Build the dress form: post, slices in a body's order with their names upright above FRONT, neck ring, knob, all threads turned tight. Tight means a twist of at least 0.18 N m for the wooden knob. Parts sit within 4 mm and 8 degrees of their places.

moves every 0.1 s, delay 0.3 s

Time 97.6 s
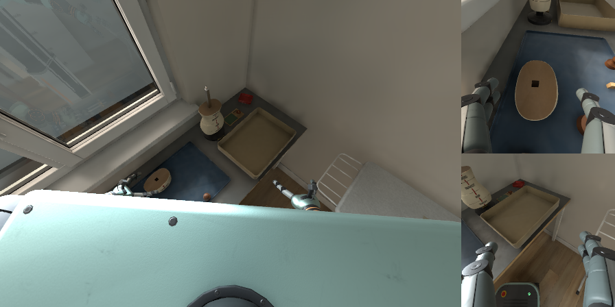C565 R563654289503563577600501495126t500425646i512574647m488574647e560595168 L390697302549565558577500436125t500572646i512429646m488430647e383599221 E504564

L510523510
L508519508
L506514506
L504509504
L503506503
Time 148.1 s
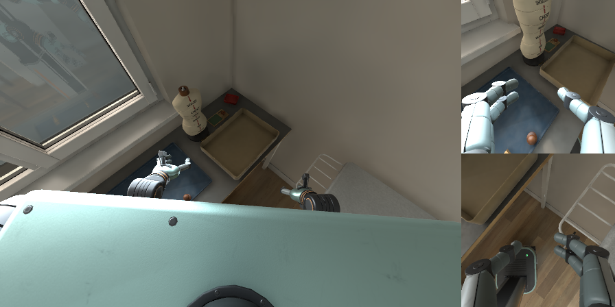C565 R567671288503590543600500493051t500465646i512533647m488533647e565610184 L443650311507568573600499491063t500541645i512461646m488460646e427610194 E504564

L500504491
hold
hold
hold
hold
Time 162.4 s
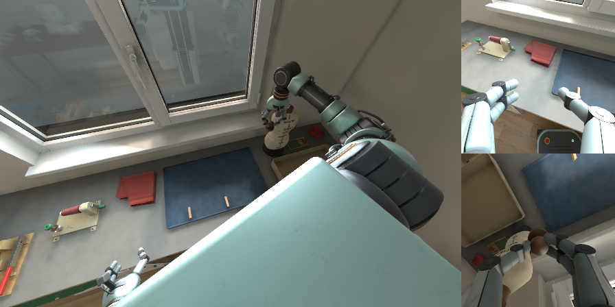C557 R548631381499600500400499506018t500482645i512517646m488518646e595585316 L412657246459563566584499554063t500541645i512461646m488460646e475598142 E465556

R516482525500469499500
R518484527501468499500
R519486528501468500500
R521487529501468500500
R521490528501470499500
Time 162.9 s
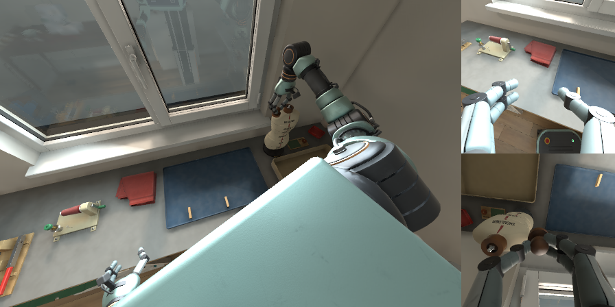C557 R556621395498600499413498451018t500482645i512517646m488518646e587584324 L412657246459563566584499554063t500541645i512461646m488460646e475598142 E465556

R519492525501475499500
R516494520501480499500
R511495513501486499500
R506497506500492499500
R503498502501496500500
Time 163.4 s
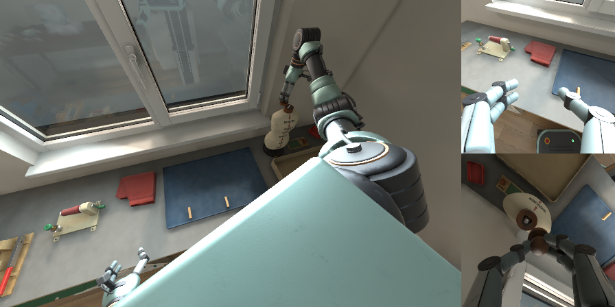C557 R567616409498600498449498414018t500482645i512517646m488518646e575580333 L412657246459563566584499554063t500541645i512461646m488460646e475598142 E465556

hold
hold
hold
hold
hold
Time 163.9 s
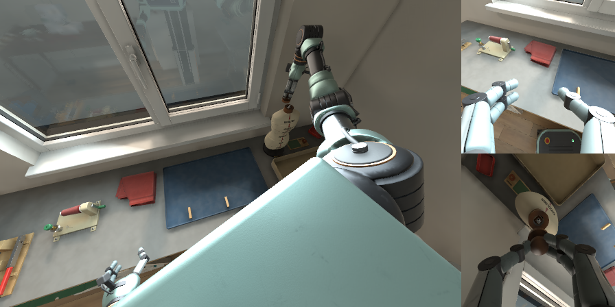C557 R570616413499600499459498409018t500482645i512517646m488518646e572577336 L412657246459563566584499554063t500541645i512461646m488460646e475598142 E465556

R499496497
hold
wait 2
R502500497
R504501496499500500500
R508503494
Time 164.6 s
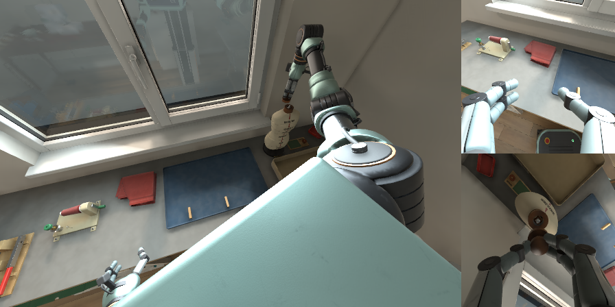C557 R570615412499600499459499409018t500482645i512517646m488518646e572577336 L412657246459563566584499554063t500541645i512461646m488460646e475598142 E465556

R511504493
R511505493
R510505493500500499500
R506505495
R502505497500500500500
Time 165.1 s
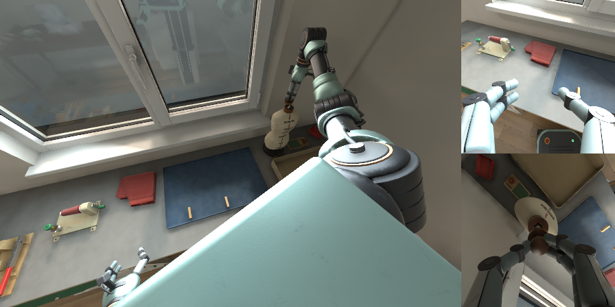C557 R574617410499600498459498409018t500482645i512517646m488518646e575577334 L412657246459563566584499554063t500541645i512461646m488460646e475598142 E465556

R500505498t500528486i500477490m500475489
R500504499
R499502499
R499501498
hold
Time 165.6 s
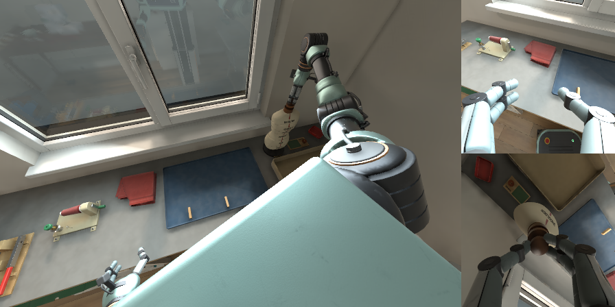C557 R576621409499600498459498409018t500482645i512517646m488518646e578578333 L412657246459563566584499554063t500541645i512461646m488460646e475598142 E465556

hold
hold
R500499498
R500500498500504500500
R500500498500523500500
R500500498500545500500
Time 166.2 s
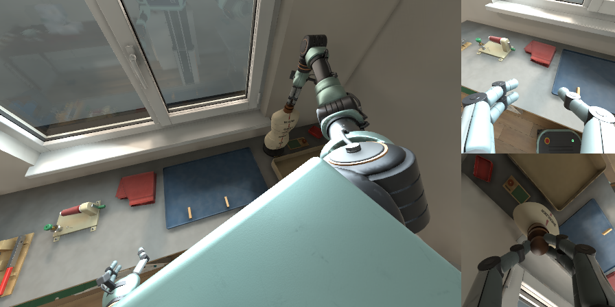C557 R576622409499600498459498409018t500482645i512517646m488518646e577579332 L412657246459563566584499554063t500541645i512461646m488460646e475598142 E465556

R501500498500555500500
R500500497500556500500
R500500497500555500500
R500500497500556500500
R500500497499555500500
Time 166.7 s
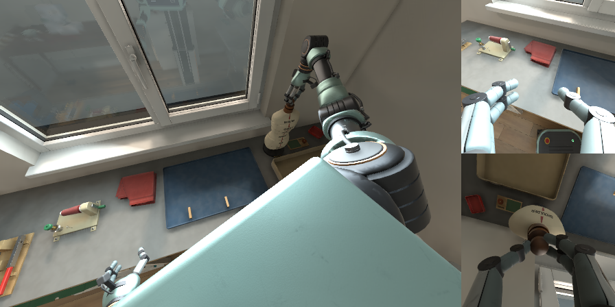C557 R576622409498600499413497451018t500482645i512517646m488518646e579579332 L412657246459563566584499554063t500541645i512461646m488460646e475598142 E465556

R500500497499555500500
R499500497500555500500
R499500497500556500500
R499500497500555500500
R499500498500557500500
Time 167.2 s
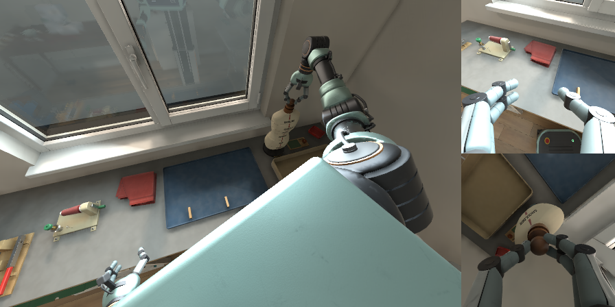C557 R576622408498600501412498548018t500482645i512517646m488518646e581579330 L412657246459563566584499554063t500541645i512461646m488460646e475598142 E465556

R498500498500558500500
R498500498500558500500
R498500499499557500500
R498500499500558500500
R498500499500559500500
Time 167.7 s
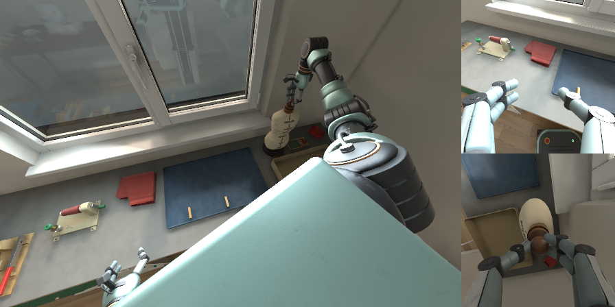C557 R575622408500600503497497600018t500482645i512517646m488518646e583580329 L412657246459563566584499554063t500541645i512461646m488460646e475598142 E465556

R499500499500558500500
R498500500500558500500
R499500500500558500500
R499500500500559500500
R499500500500559500500
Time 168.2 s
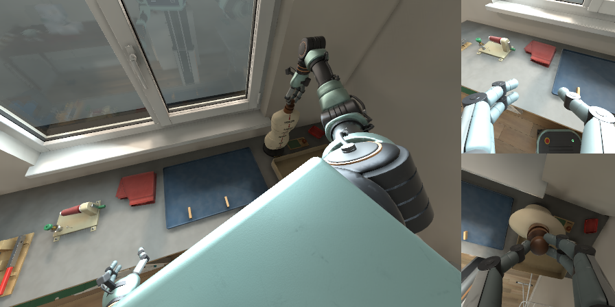C557 R575622409502600502586497552018t500482645i512517646m488518646e581581330 L412657246459563566584499554063t500541645i512461646m488460646e475598142 E465556

R499500500500559500500
R500500500500558500500
R501500499500557500500
R501501499500558500500
R500500499500543500500
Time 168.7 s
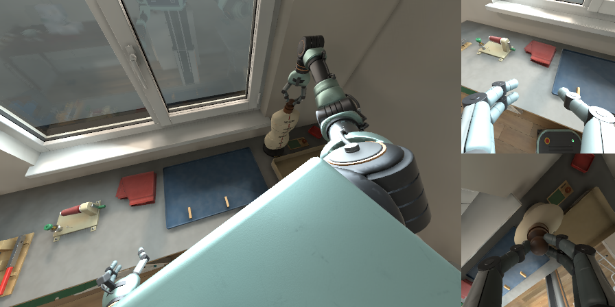C557 R575622409502600499587497450018t500482645i512517646m488518646e578580332 L412657246459563566584499554063t500541645i512461646m488460646e475598142 E465556

R499500499500521500500
hold
hold
Rt500526487i500478490m500476489
Rt500513495i500489496m500488496
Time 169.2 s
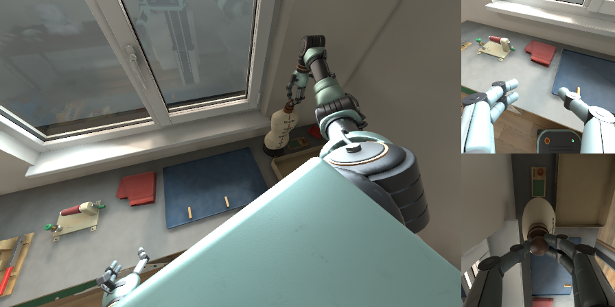C557 R575622410501600498532498405018t500482645i512517646m488518646e577579333 L412657246459563566584499554063t500541645i512461646m488460646e475598142 E465556

Rt500499500i500500501m500500501
Rt500499500i500502500m500502500
R499501498500496500500t500498500i500503500m500503500
R499501498500477500500t500497500i500504500m500504500
R499499498501456500500t500492500i500509500m500508500
R500498498501446500500t500490500i500510500m500508500
R500498497501444500500t500493500i500507500
R500497498500444501500t500497500
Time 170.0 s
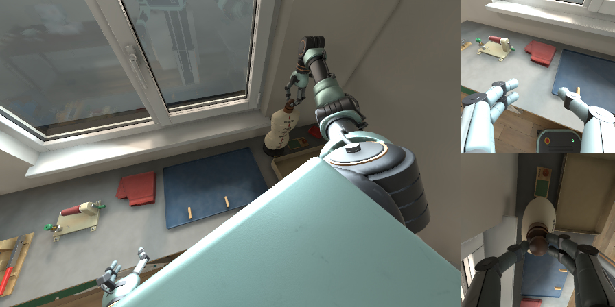C557 R575623409501600498552497415027t500477645i512521647m488522647e577580332 L412657246459563566584499554063t500541645i512461646m488460646e475598142 E465556

R500498498500445501500
R500499498500443501500
R500499497500443500500
R500498498500445500500
R500498498500444500500
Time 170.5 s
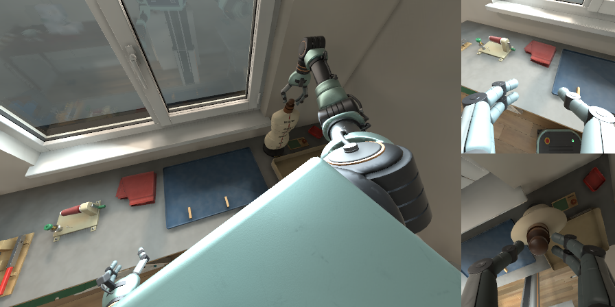C557 R575623409501600500600499501043t500469645i512529647m488529647e579580331 L412657246459563566584499554063t500541645i512461646m488460646e475598142 E465556

R500499498500445501500
R499500498500444501500
R500501498500444500500
R500501499500443500500
R500501499500445500500
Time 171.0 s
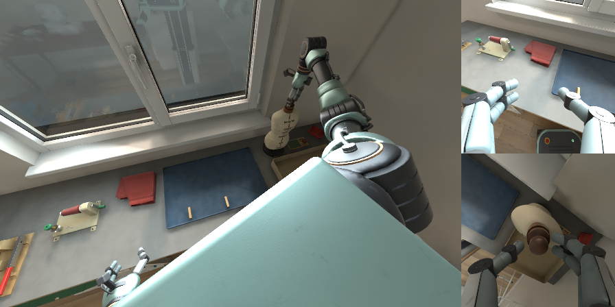C557 R575623409500600501553500585043t500469645i512529647m488529647e580580330 L412657246459563566584499554063t500541645i512461646m488460646e475598142 E465556

R499500498500445500500
R499501498500444500500
R499501498500443500500
R500500499500444500500
R500500499500444500500
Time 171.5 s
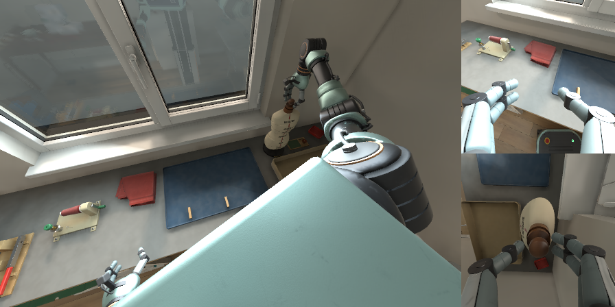C557 R575624409499600500455500589043t500469645i512529647m488529647e580580330 L412657246459563566584499554063t500541645i512461646m488460646e475598142 E465556

R499501498500444500500
R499500498501444500500
R499499498501444500500
R500499498500444500500
R500500498500444500500
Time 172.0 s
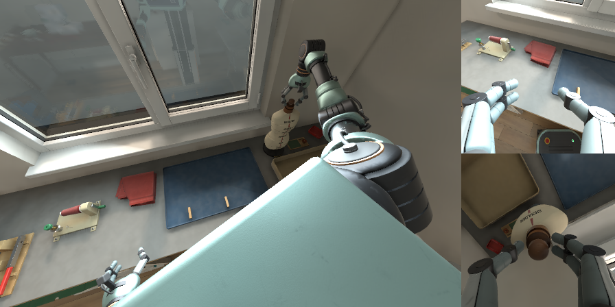C557 R575625409500600499400500508043t500469645i512529647m488529647e579581331 L412657246459563566584499554063t500541645i512461646m488460646e475598142 E465556

R500499499500443500500
R500498499500443500500
R499498499500448500500
R499498498501463500500
R499498498501482500500
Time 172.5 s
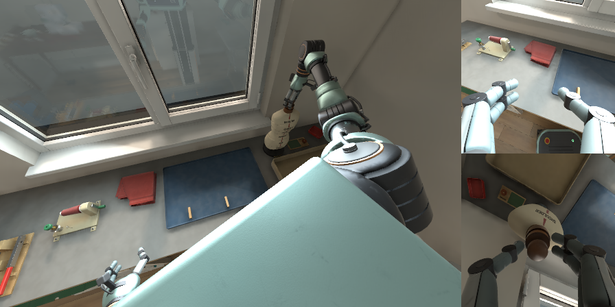C557 R576626409500600499441499419043t500469645i512529647m488529647e579581331 L412657246459563566584499554063t500541645i512461646m488460646e475598142 E465556

R500499498500494500500
hold
hold
hold
Rt500505500i500495500m500494500
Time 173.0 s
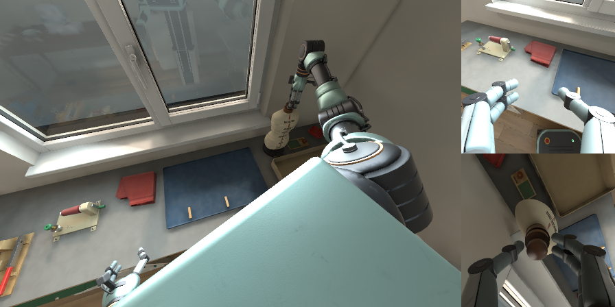C557 R575626409500600500483500401043t500469645i512529647m488529647e579581331 L412657246459563566584499554063t500541645i512461646m488460646e475598142 E465556

hold
Rt500505500i500495500m500494500
Rt500505500i500495500m500494500
Rt500499500i500495500m500494500
Rt500499500i500495500m500494500
Ri500494500m500500499
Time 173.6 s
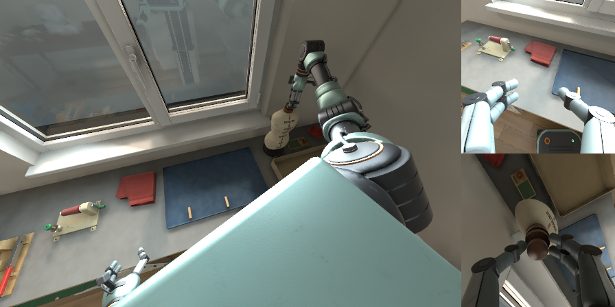C557 R575626409500600500483500401033t500474646i512524647m488523647e579581331 L412657246459563566584499554063t500541645i512461646m488460646e475598142 E465556

R500499499500504500500i500494500
R500499499500523500500i500494500m500502500
R500499500500543500500i500493499
R500499500500553499500i500494500
R499500500500555499500i500494500
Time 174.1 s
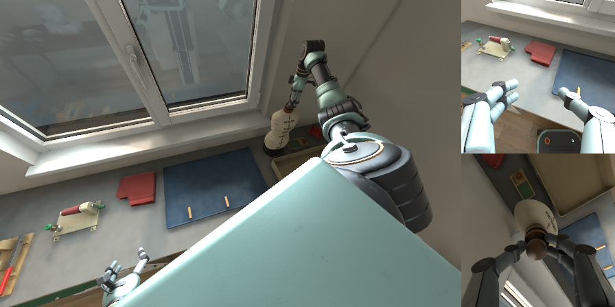C557 R575625409500600499477499403029t500473646i512518647m488520646e579581331 L412657246459563566584499554063t500541645i512461646m488460646e475598143 E465556

R499500500501556500500i500495500
R500500500501556500500i500495500
R501499499500557500500i500495500
R501499499500556500500t500506498i500497498m500495498
R501499499500557500500
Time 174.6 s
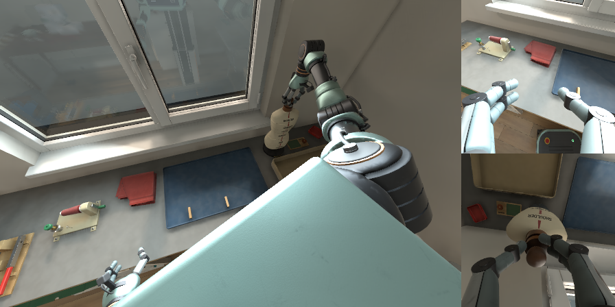C557 R576626409500600500407500465025t500473646i512509647m488522647e579581331 L412657246459563566584499554063t500541645i512461646m488460646e475598142 E465556

R500499499500556500500t500506499i500499499m500494499
R500499498500556500500
R501499498500555500500
R502499498500555500500t500502500i500498500m500496500
R502501498500557500500t500503499i500497499m500495499
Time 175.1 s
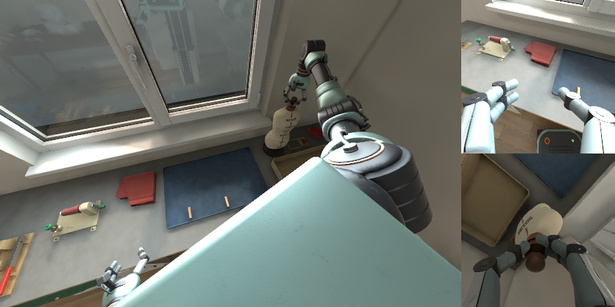C557 R576626409499600500422500562015t500479644i512505645m488518646e579580331 L412657246459563566584499554063t500541645i512461646m488460646e475598142 E465556

R503501497499556500500t500504499i500497499m500494498
R503501497499556500500i500497499m500494498
R502500497500549500500t500504499i500496499m500495499
R500500497500529499500t500505499
Rt500504499i500497499m500496500
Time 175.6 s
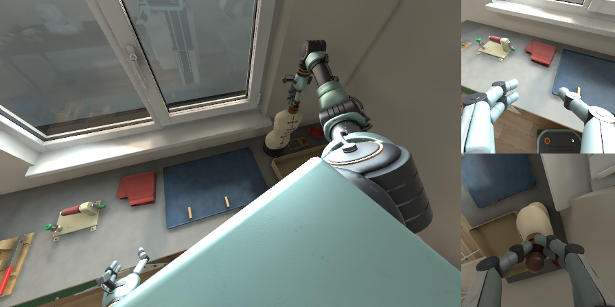C557 R576625409499600500512500599009t500482644i512502644m488515645e580580331 L412657246459563566584499554063t500541645i512461646m488460646e476598142 E465556

Rt500503499i500498499m500495499
Rt500503499i500498499m500494499
R500498498500500500500t500503498i500497498m500494498
Rt500504498m500494498
Ri500496498m500494497
Rt500504498m500494497
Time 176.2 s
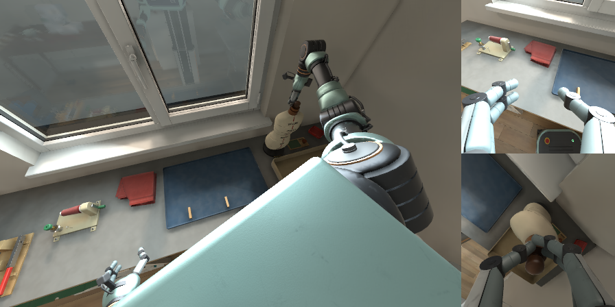C557 R576625409500600501546499589000t500488642i512498643m488512645e580581330 L412657246459563566584499554063t500541645i512461646m488460646e475598142 E465556

Rt500505498i500496498m500493497
Rt500502499i500499499m500496498
Rt500492502i500514503m500506501
Rt500481504i500526504m500517502
Rt500478504i500531504m500521502
Ri500524501m500519501
Ri500514500m500509500
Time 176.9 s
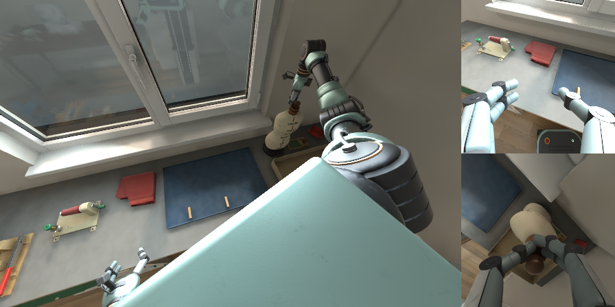C557 R576625409500600501546499589006t500485642i512504644m488514645e580581330 L412657246459563566584499554063t500541645i512461646m488460646e475598142 E465556

Rm500503500
hold
hold
hold
hold
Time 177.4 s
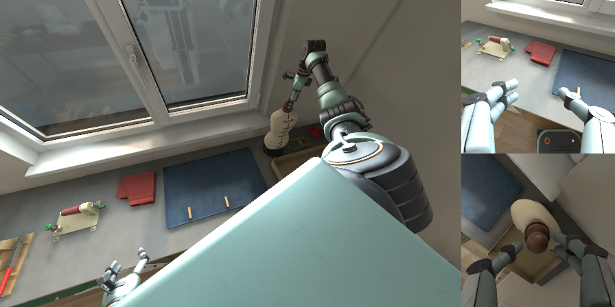C557 R576625409500600501546499589049t500466646i512532647m488534647e580581330 L412657246459563566584499554063t500541645i512461646m488460646e475598142 E465556

hold
hold
hold
hold
hold
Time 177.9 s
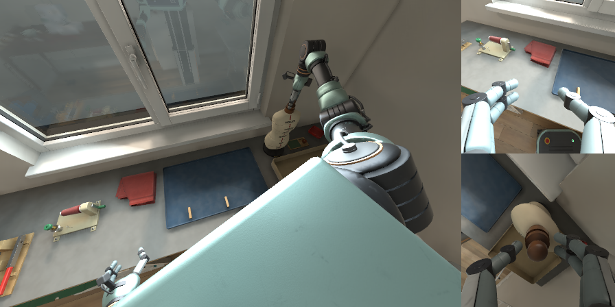C557 R576625409500600501546499589050t500466646i512533647m488534647e580581330 L412657246459563566584499554063t500541645i512461646m488460646e475598142 E465556

hold
hold
hold
hold
Rt500502500i500498500m500498500
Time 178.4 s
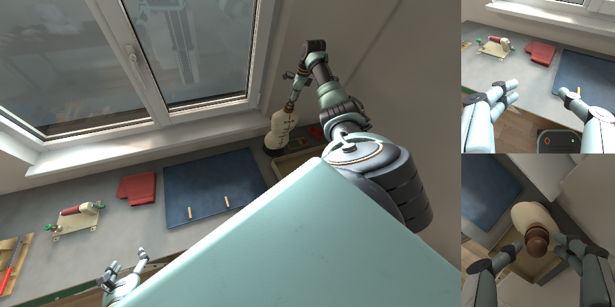C557 R576625409500600501546499589050t500466646i512533647m488534647e580581330 L412657246459563566584499554063t500541645i512461646m488460646e475598142 E465556

Rt500503500
Rt500511498i500492499m500492499
R500499498500496500500t500503500i500498500m500498500
R499499498500477500500t500509498i500492499m500492499
R498499498500456500500t500496501i500502501m500501501
R498498497500445500500i500502500
R498498497500443500500
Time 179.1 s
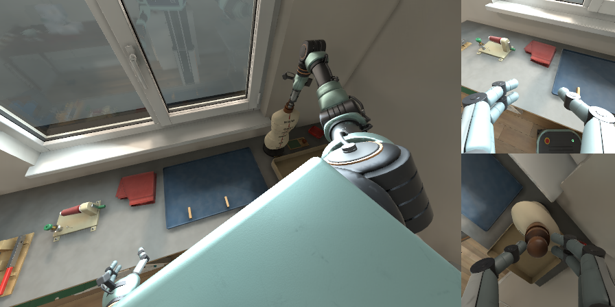C557 R576625409500600500541499591038t500473645i512528646m488529646e580581330 L412657246459563566584499554063t500541645i512461646m488460646e475598142 E465556

R498498498500443500500m500501500
R498499498500443500500i500501500
R499499498500442500500
R500499498500442500500
R500498499500442500500
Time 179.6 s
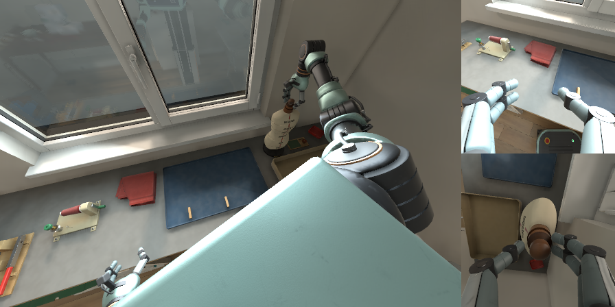C557 R575625409500600500446500584042t500470646i512529646m488529647e580581330 L412657246459563566584499554063t500541645i512461646m488460646e475598142 E465556

R500498499500443499500
R499499498500443499500
R499499498500442500500
R499498498500442501500
R500498499500447500500
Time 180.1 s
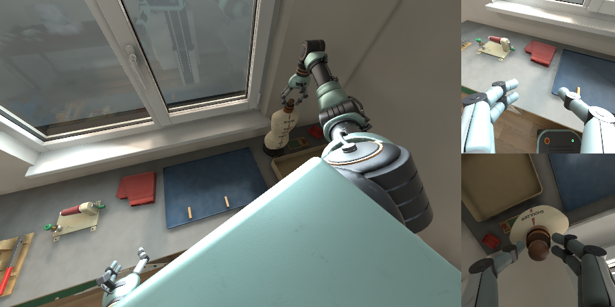C557 R575625408500600500400500495042t500470646i512529646m488529647e580581330 L412657246459563566584499554063t500541645i512461646m488460646e475598142 E465556

R500499499500463500500
R500499499500481500500
hold
hold
hold
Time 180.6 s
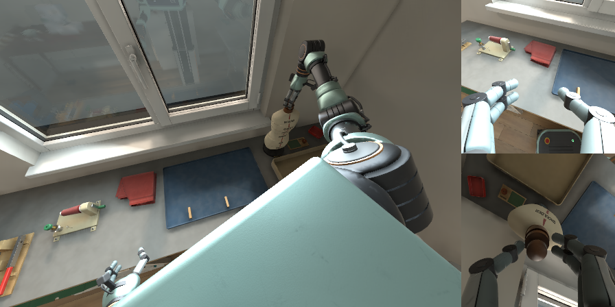C557 R575626409500600499438499422042t500470646i512529646m488529647e580581331 L412657246459563566584499554063t500541645i512461646m488460646e475598142 E465556

R499498499t500506500i500496500m500495500
hold
Rt500506500i500496500m500494500
Rt500506500i500496500m500494500
Rt500506500i500496501m500494500
Rt500506500i500496501m500494500
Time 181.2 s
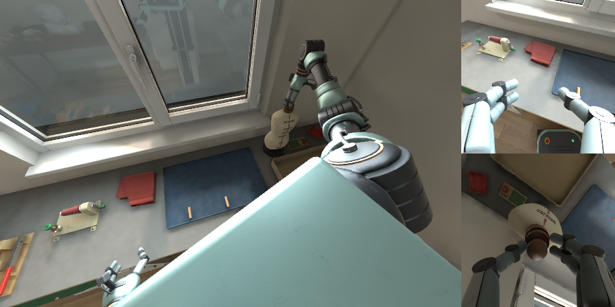C557 R575625409500600500440500420034t500474646i512526646m488525647e579581331 L412657246459563566584499554063t500541645i512461646m488460646e475598142 E465556

Rt500506500i500495500m500494500
R500499499500503500500t500502499i500494499m500494499
R500500499500522500500i500494499m500498499
R499500499500543500500t500508497i500496499m500494498
R499500498501553500500t500520492i500487495m500486494
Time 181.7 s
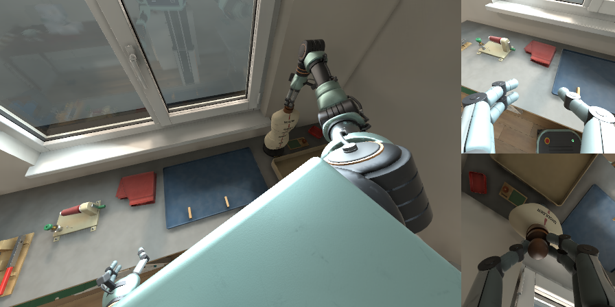C557 R575625409500600500440500420023t500480647i512520647m488520648e579581331 L412657246459563566584499554063t500541645i512461646m488460646e475598142 E465556

R500500498501556500500t500530485i500479491m500477490
R501500499500555500500t500532483i500476489m500474488
R500499499500554499500m500474489
R500499498500555499500i500476490
R500499498500556499500t500529486i500478491m500476490
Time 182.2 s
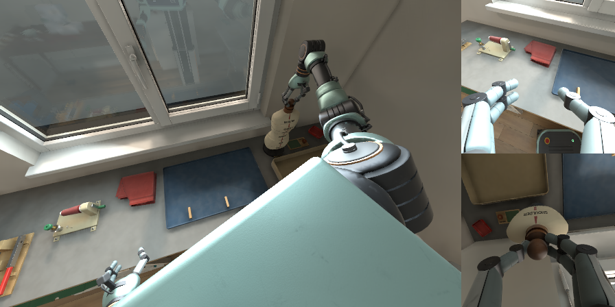C557 R575625409499600500401499489021t500481645i512519647m488519647e580581330 L412657246459563566584499554063t500541645i512461646m488460646e475598142 E465556

R501499498499556499500t500525489i500482493m500480492
R500499497499555499500t500524489i500483493
R500499497499556499500t500523490m500481493
R500499497499555499500t500526488i500480492m500478491
R499499498498556499500t500528486i500478491m500476490
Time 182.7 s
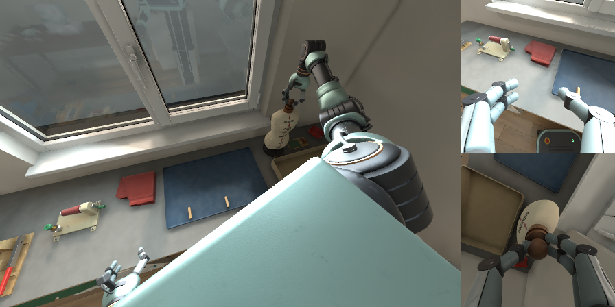C557 R575625409499600501438498578021t500481645i512519647m488519647e580581330 L412657246459563566584499554063t500541645i512461646m488460646e475598142 E465556

R499499498498556499500t500531484i500476490m500474489
R499499497499555500500
R499499497499554500500t500526488i500480492m500478491
R500499497499556501500t500524489i500481493m500479492
R499499497499556501500t500527487i500479492m500477491
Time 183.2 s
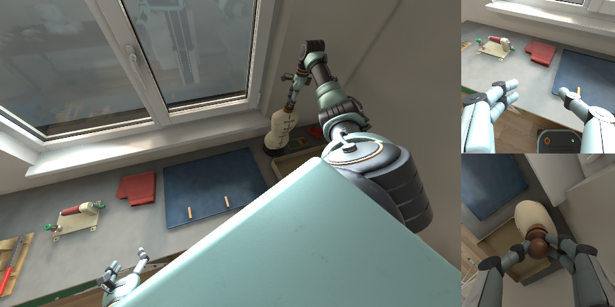C557 R575625409500600501533499594021t500482645i512520647m488519647e580581330 L412657246459563566584499554063t500541645i512461646m488460646e475598142 E465556

R499499497499556501500t500530485i500477490m500475489
R499500498499556502500t500531484i500476490m500474489
R499500498499555502500
R498500498500555502500
R498500499500556501500
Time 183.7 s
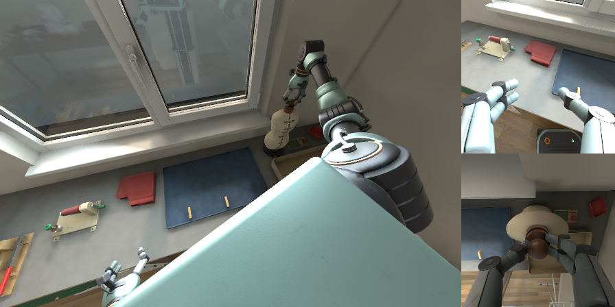C557 R575625409501600501598498521021t500482645i512520647m488519647e580581330 L412657246459563566584499554063t500541645i512461646m488460646e475598142 E465556

R499500499500556502500
R499500500501555502500
R500500500501551501500
R499500500501533501500
hold
